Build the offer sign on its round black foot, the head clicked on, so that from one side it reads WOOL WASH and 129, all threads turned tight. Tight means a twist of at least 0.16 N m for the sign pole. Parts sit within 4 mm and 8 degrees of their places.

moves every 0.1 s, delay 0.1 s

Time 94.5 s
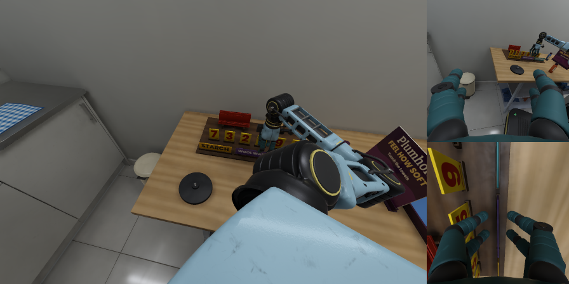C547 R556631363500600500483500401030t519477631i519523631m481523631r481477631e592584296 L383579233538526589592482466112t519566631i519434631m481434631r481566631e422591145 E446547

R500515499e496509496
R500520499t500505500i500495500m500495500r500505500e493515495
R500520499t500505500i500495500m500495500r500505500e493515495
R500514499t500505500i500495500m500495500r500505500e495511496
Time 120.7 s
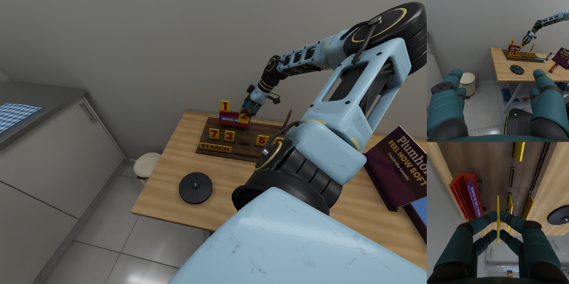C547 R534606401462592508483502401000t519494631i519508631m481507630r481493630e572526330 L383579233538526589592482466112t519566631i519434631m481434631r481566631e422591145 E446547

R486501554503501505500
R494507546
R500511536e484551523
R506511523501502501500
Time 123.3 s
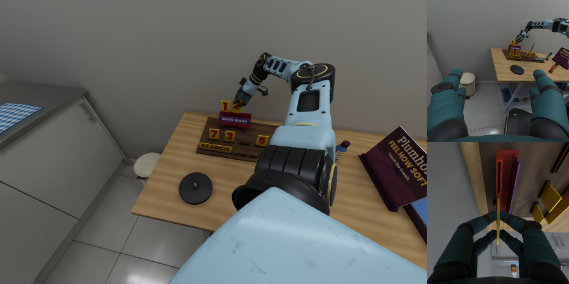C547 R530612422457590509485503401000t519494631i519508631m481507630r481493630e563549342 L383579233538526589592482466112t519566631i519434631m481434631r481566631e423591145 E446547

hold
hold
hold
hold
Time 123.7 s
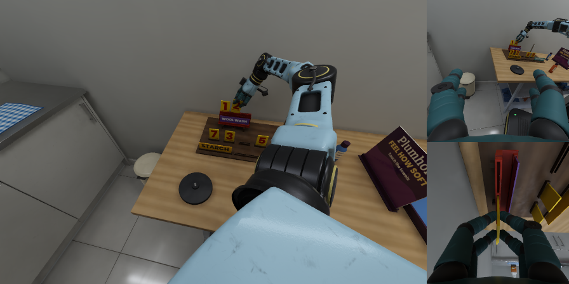C547 R530612422457590509485503401000t519494631i519508631m481507630r481493630e564549342 L383579233538526589592482466112t519566631i519434631m481434631r481566631e423591145 E446547

R502498498
R503499498
R502500498500500499500
R501502498499500497500
R498504499499500495500
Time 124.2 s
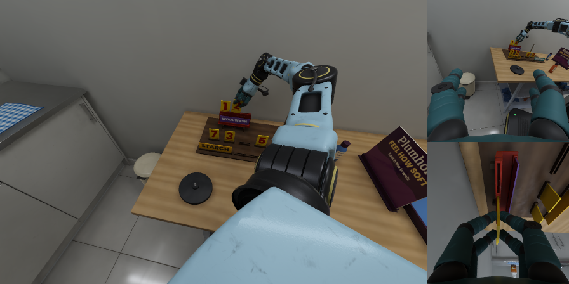C547 R531612422457590509485503401000t519494631i519508631m481507630r481493630e563549342 L383579233538526589592482466112t519566631i519434631m481434631r481566631e423591145 E446547

R496506499498500493500
R495507499498500493500
R495507499499500493500
R496504499
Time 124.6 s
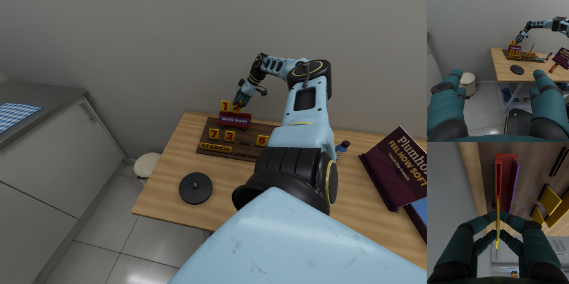C547 R530614422464593508485502401000t519494631i519508631m481507630r481493630e559547344 L383579233538526589592482466112t519566631i519434631m481434631r481566631e423591145 E446547

R498502499
hold
hold
hold
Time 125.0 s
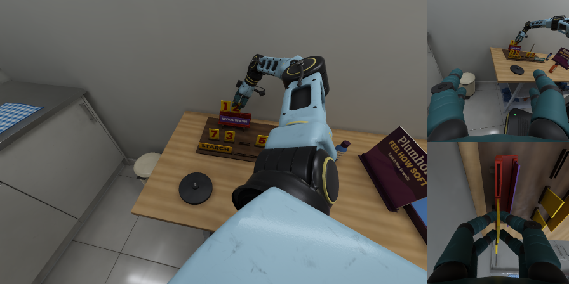C547 R529615422467594508485503401000t519494631i519508631m481507630r481493630e558546344 L383579233538526589592482466112t519566631i519434631m481434631r481566631e423591145 E446547

hold
Rt500506497i500490495m500491496r500509496
R500498498t500499500i500499500m500501500r500501500
R500496498t500498500i500502500m500502500r500498500
R501493498t500496500i500504500m500504500r500496500
R501482499t500489500i500510500m500510500r500489500
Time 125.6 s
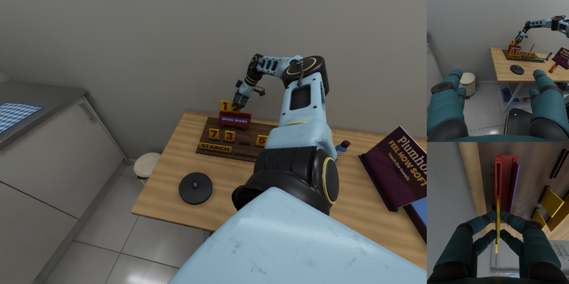C547 R529615422467594508485503401002t519492631i519510631m481510631r481491631e558546344 L383579233538526589592482466112t519566631i519434631m481434631r481566631e423591145 E446547

R503473497t500484500i500515500m500515500r500484500
R509474492500500500500t500488500i500511500m500511500r500489500
R515483485499500499500t500494500i500506500m500506500e521493488
R519491480t500499500
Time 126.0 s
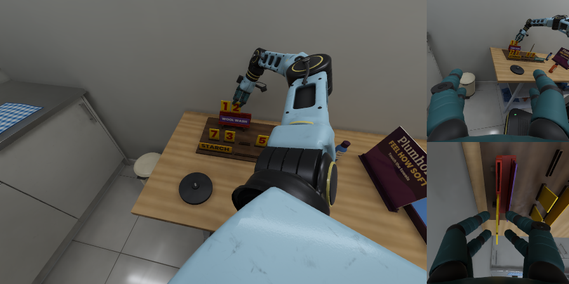C547 R531608421467594508485503401029t519477631i519523631m481522631r481478631e563544342 L383579233538526589592482466112t519566631i519434631m481434631r481566631e423591145 E446547

R523497475499500498500
R533502466499500498500
R545507456498501497500
R555510449498502497500
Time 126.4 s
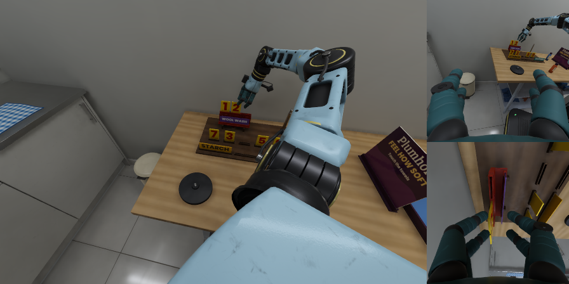C547 R538607414469595508486503401030t519477631i519523631m481523631r481477631e570535335 L383579233538526589592482466112t519566631i519434631m481434631r481566631e423591145 E446547

R558512446497502496500
R558512446
R557512447497501496500
R556512447497501496500
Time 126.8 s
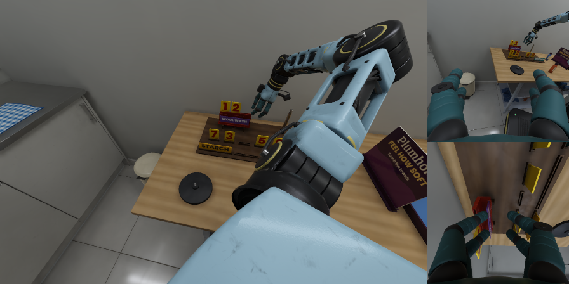C547 R556611399472596507484502401030t519477631i519523631m481523631r481477631e577525325 L383579233538526589592482466112t519566631i519434631m481434631r481566631e422591145 E446547

R555512448497501496500
R552514450498500496500
R546518456498500496500
R532525469
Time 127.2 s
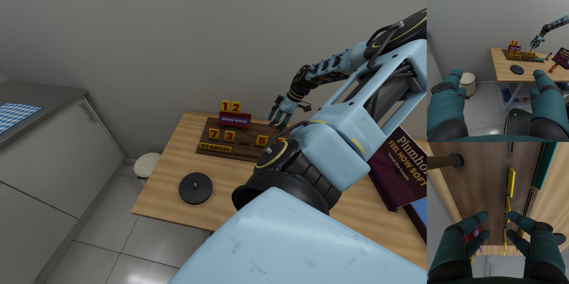C547 R573615384476597506483501401030t519477631i519523631m481523631r481477631e582520316 L383579233538526589592482466112t519566631i519434631m481434631r481566631e422591145 E446547

R519527482
R508521491
hold
R501504498
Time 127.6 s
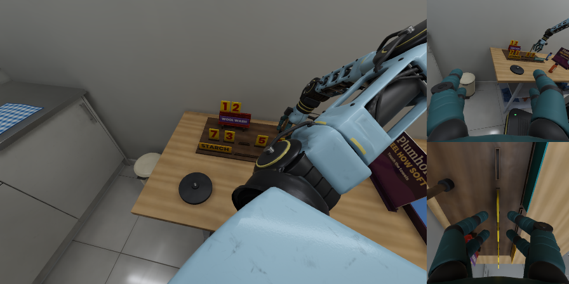C547 R579623378477597504483500401030t519477631i519523631m481523631r481477631e583522315 L383579233538526589592482466112t519566631i519434631m481434631r481566631e422591145 E446547

hold
hold
hold
hold
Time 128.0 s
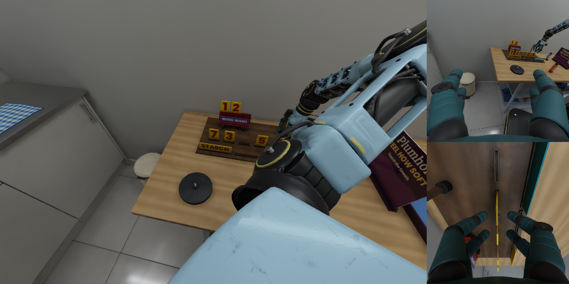C547 R579623378478597504483500401030t519477631i519523631m481523631r481477631e583522316 L383579233538526589592482466112t519566631i519434631m481434631r481566631e422591145 E446547

hold
R500500500
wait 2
R501511500t500503500i500497500m500498500r500502500
R501523500t500506500i500494500m500495500r500504500
R501530500r500504500
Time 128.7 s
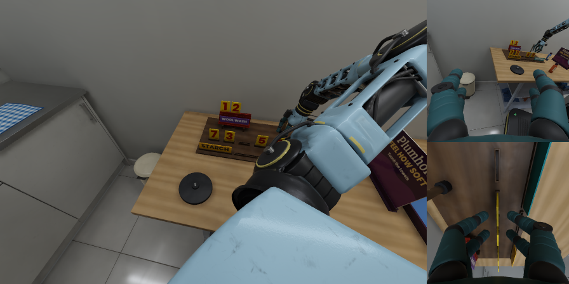C547 R579626378478597504483500401025t519479631i519521631m481521631r481479631e583524317 L383579233538526589592482466112t519566631i519434631m481434631r481566631e422591145 E446547

R501529499t500506500i500494500m500495500r500504500
R501520499t500506500i500494500m500495500r500504500
Rt500506500i500494500m500495500r500504500
Rt500506500i500494500m500495500r500504500
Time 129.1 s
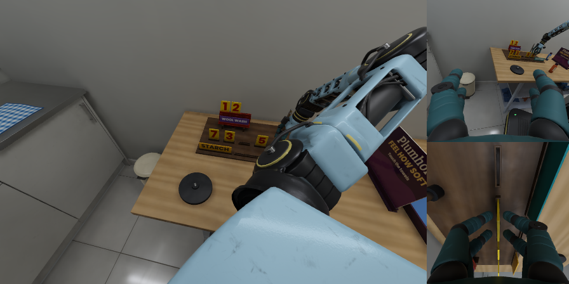C547 R579634378477597504483500401011t519487631i519514631m481515631r481483631e583529320 L383579233538526589592482466112t519566631i519434631m481434631r481566631e422591145 E446547

R500501499t500506500i500494500m500495500r500504500
Rt500506500i500494500m500495500r500504500
Rt500506500i500494500m500495500r500504500
Rt500501499i500499499m500495500r500504500
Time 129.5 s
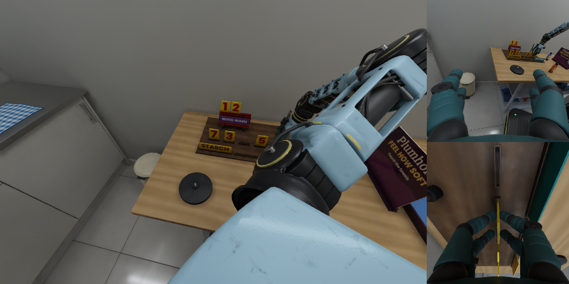C547 R579634378478597504483500401001t519492632i519509632m481510631r481488631e583529320 L383579233538526589592482466112t519566631i519434631m481434631r481566631e422591145 E446547

Rt500500499m500495500r500504500
Rm500500499r500504500
Rt500508498i500491497m500494497r500505498
Rt500512495i500484493m500487493r500511494
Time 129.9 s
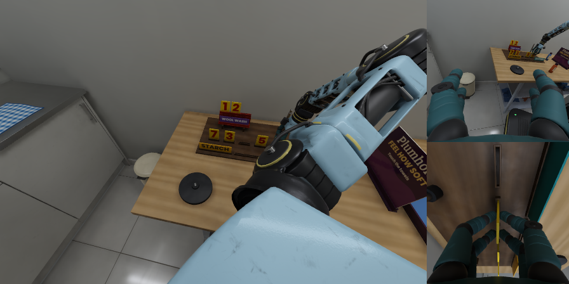C547 R579634378478597504483500401001t519492631i519509631m481509631r481491631e583529320 L383579233538526589592482466112t519566631i519434631m481434631r481566631e422591145 E446547

Rt500515493i500478490m500481490r500517491
Ri500479489m500481490r500515492
hold
R501497499m500482491
R501488499
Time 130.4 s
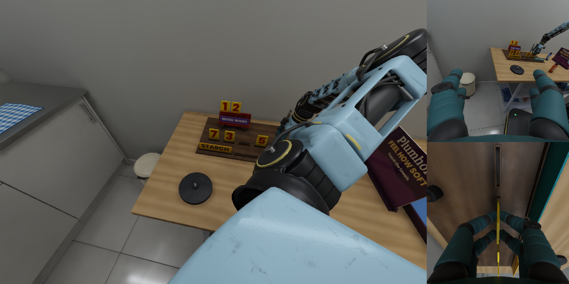C547 R579634378478597504483500401000t519494631i519508631m481507630r481492630e583529320 L383579233538526589592482466112t519566631i519434631m481434631r481566631e422591145 E446547

R501475500
R501459501
R500446505
R493439511500500501500
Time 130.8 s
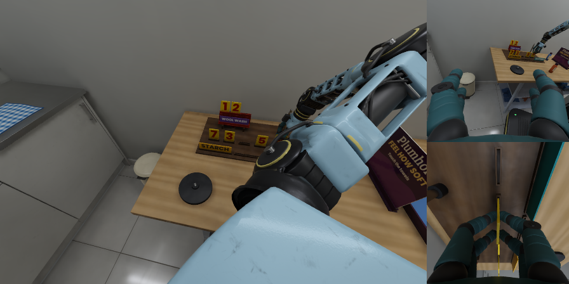C547 R580626378478597504483501401000t519494631i519508631m481507630r481492630e582523316 L383579233538526589592482466112t519566631i519434631m481434631r481566631e422591145 E446547

R484440520500500502500
R471453530501500503500
R459469539501500504500
R450482545502500505500
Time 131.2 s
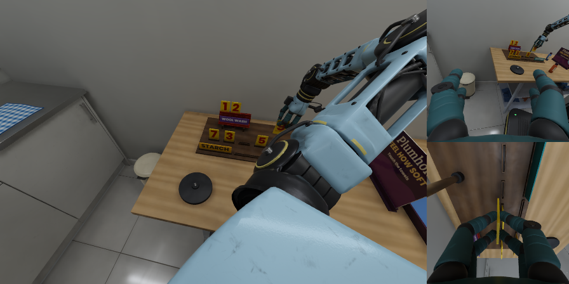C547 R574609385477597505483501402000t519494631i519508631m481507630r481492630e579518317 L383579233538526589592482466112t519566631i519434631m481434631r481566631e422591145 E446547

R446490547502500505500
R445494547503500505500
R446496547503500505500
R451498548503500505500
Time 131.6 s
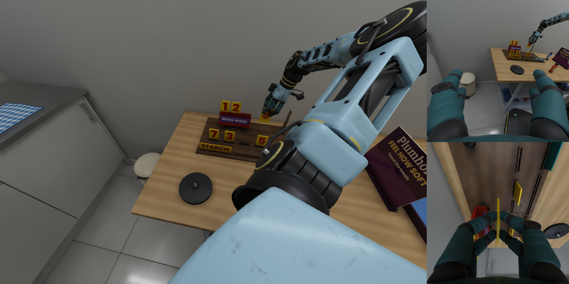C547 R557605400472596506483501401000t519494631i519508631m481507630r481492630e574524327 L383579233538526589592482466112t519566631i519434631m481434631r481566631e422591145 E446547

R460502549503500504500
R475507545
R491511538
R501511525
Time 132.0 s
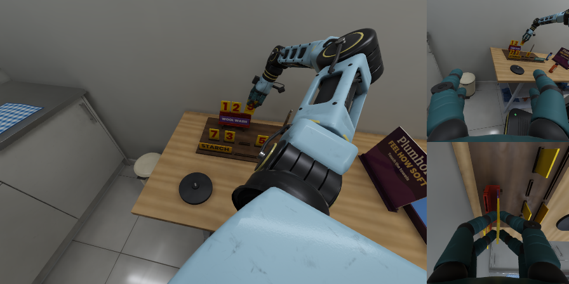C547 R544606414469595507484503401000t519494631i519508631m481507630r481492630e568537337 L383579233538526589592482466112t519566631i519434631m481434631r481566631e423591145 E446547

R505507512501502501500
R504503504
hold
hold
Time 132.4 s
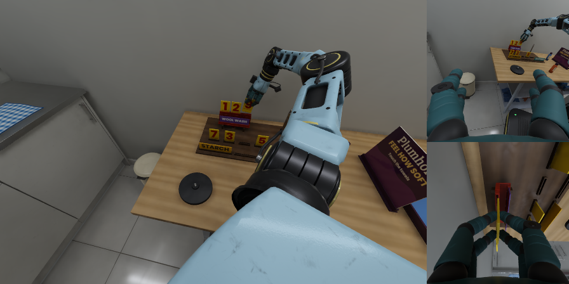C547 R545608419468594508483503401000t519494631i519508631m481507630r481492630e566542339 L383579233538526589592482466112t519566631i519434631m481434631r481566631e423591145 E446547

hold
R499502500501497499500
R498505500500495499500e498513503
R499506499e499513503
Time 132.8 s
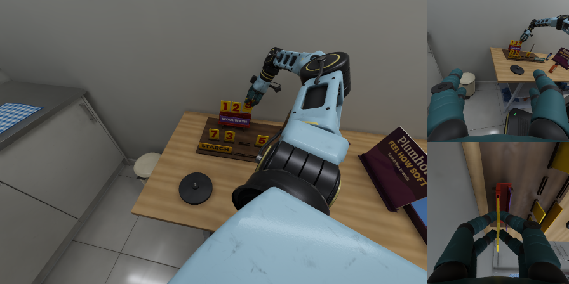C547 R545609420468595508484503401000t519494631i519508631m481507630r481492630e566544340 L383579233538526589592482466112t519566631i519434631m481434631r481566631e423591145 E446547

R500506499500497499500e500511501
R501506499
R500505499
hold
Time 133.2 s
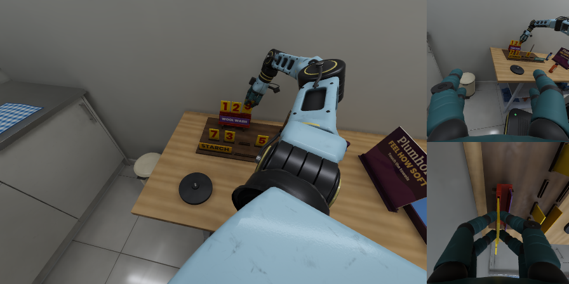C547 R544611420469595507488503401000t519494631i519508631m481507630r481492630e566547340 L383579233538526589592482466112t519566631i519434631m481434631r481566631e423591145 E446547

hold
hold
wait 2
R501499498
hold
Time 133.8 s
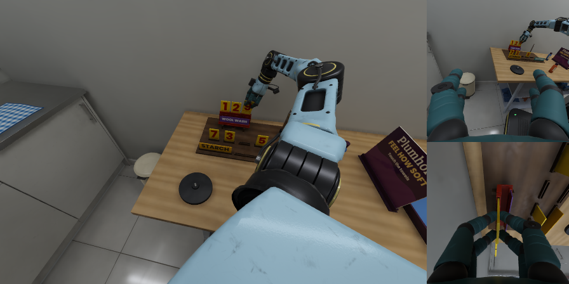C547 R544612420469595507488503401000t519494631i519508631m481507630r481492630e566547340 L383579233538526589592482466112t519566631i519434631m481434631r481566631e423591145 E446547

hold
R500498498
hold
hold
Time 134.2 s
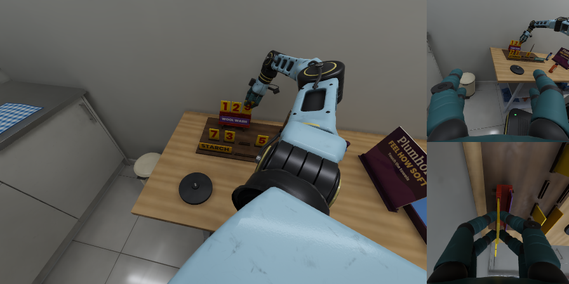C547 R544611420469595507488503401000t519494631i519508631m481507630r481492630e566547340 L383579233538526589592482466112t519566631i519434631m481434631r481566631e423591145 E446547

hold
R501499498
hold
R502499498
R502499498
R502501498500500499500
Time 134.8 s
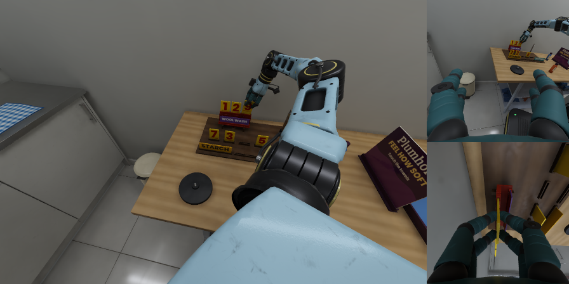C547 R545611420469595507488503401000t519494631i519508631m481507630r481492630e566546340 L383579233538526589592482466112t519566631i519434631m481434631r481566631e423591145 E446547

R500503498499500498500
R497506499499500495500
R495507499499500493500
R495507500499501493500
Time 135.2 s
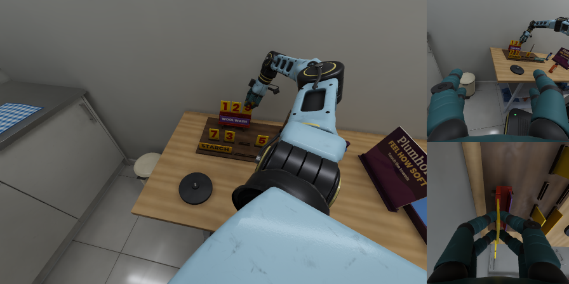C547 R544613420472596506488503401000t519494631i519508631m481507630r481492630e565548341 L383579233538526589592482466112t519566631i519434631m481434631r481566631e423591145 E446547

R495506500499501494500
hold
R499501499500500498500
hold
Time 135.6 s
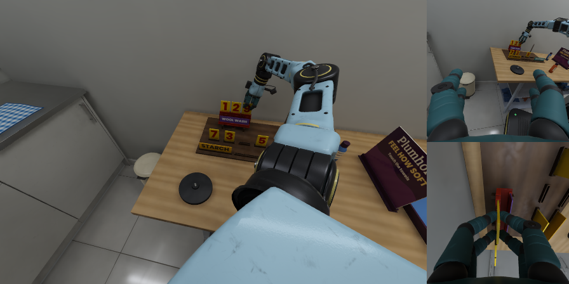C547 R543615420478597505487503401000t519494631i519508631m481507630r481492630e564549342 L383579233538526589592482466112t519566631i519434631m481434631r481566631e423591145 E446547

hold
hold
Rt500511495i500485493m500487494r500512494
R500498498t500504498i500495498m500496498r500504498
R500496498t500499500i500501500m500501500r500499500
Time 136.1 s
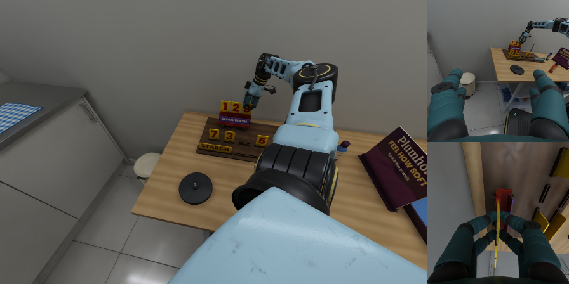C547 R543615420479598506487503401000t519494631i519509631m481507631r481492630e564549342 L383579233538526589592482466112t519566631i519434631m481434631r481566631e423591145 E446547

R500493498t500497500i500503500m500503500r500497500
R501483498t500495500i500505500m500505500r500495500
R502474498500499499500t500482499i500516499m500517500r500482500
R508471495500494498500t500482499i500516499
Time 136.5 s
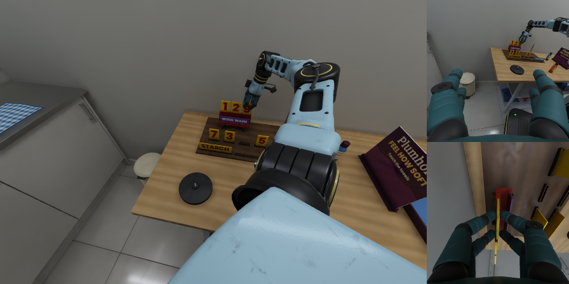C547 R543611420479598506488503401013t519486631i519515632m481514631r481485630e564547341 L383579233538526589592482466112t519566631i519434631m481434631r481566631e423591145 E446547

R516475492500488497500t500487500i500512500r500489501
R523483489501483496500t500496500i500505500
R527490488501479495500
R529494487501477495500
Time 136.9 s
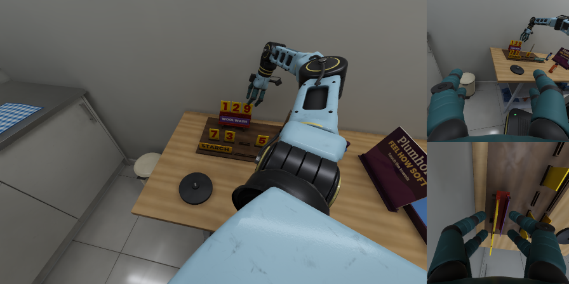C547 R549605418482598504503504400036t519474631i519526631m481525631r481474631e566543340 L383579233538526589592482466112t519566631i519434631m481434631r481566631e423591145 E446547

R530496486501476495500
R530497486501476495500
R530497486501476494500
R530497486501476494500
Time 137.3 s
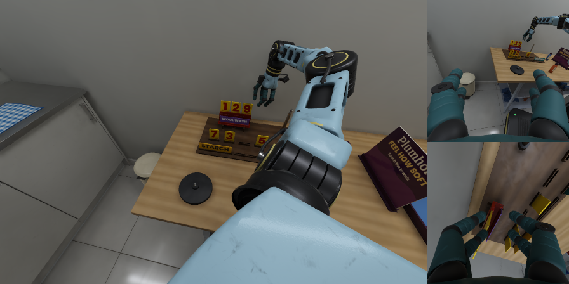C547 R558604414486599501530505405036t519474631i519526631m481526631r481474631e568540338 L383579233538526589592482466112t519566631i519434631m481434631r481566631e423591145 E446547

R530496486501476494500
R530496486501476494500
R530497486501476494500
R533497486501476494500
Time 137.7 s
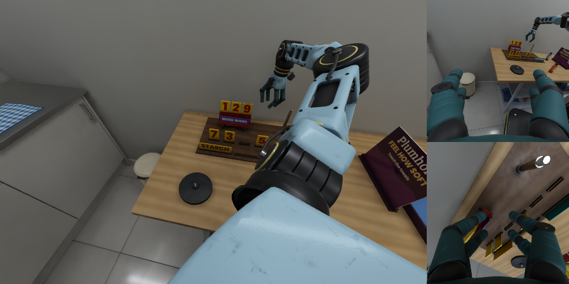C547 R568603411493600500554504416036t519474631i519526631m481526631r481474631e571537335 L383579233538526589592482466112t519566631i519434631m481434631r481566631e423591145 E446547

R535499486501477495500
R542503485501478495500
R548507484501481495500
R547510486
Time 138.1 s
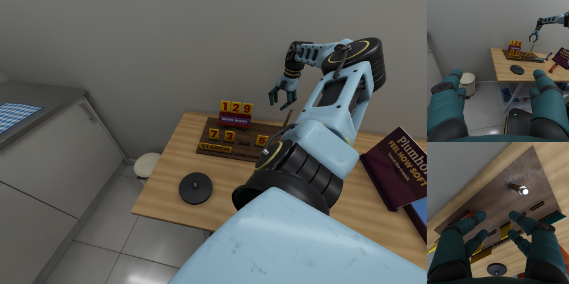C547 R580604407498600500573501431036t519474631i519526631m481526631r481474631e574534332 L383579233538526589592482466112t519566631i519434631m481434631r481566631e423591145 E446547

R541511489500493498500
R528508493
hold
hold
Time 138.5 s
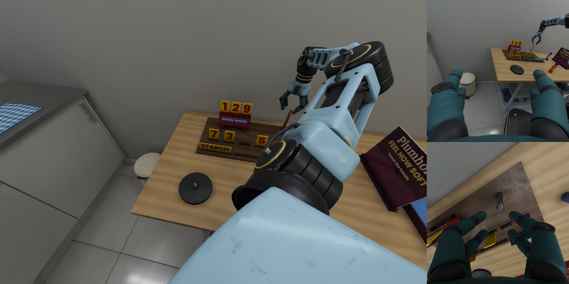C547 R591607405499600500577501436036t519474631i519526631m481526631r481474631e575536331 L383579233538526589592482466112t519566631i519434631m481434631r481566631e422591145 E446547

R502500498
hold
hold
R501508499t500505500i500495500m500495500r500506500
R501516499
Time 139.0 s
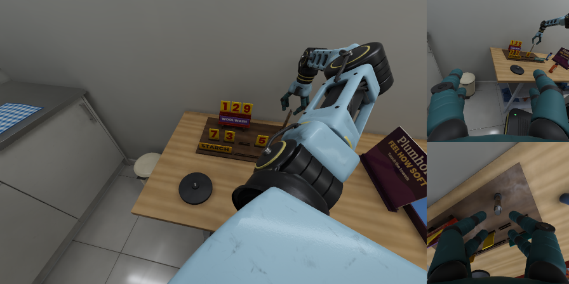C547 R591608405500600500577500436034t519475631i519525631m481525631r481475631e576536331 L383579233538526589592482466112t519566631i519434631m481434631r481566631e422591145 E446547

R501523499t500505500i500495500r500506500
R501524499t500505500i500495500m500495500r500506500
R500524499t500505500i500495500m500495500r500506500
R500521498t500505500i500495500r500506500
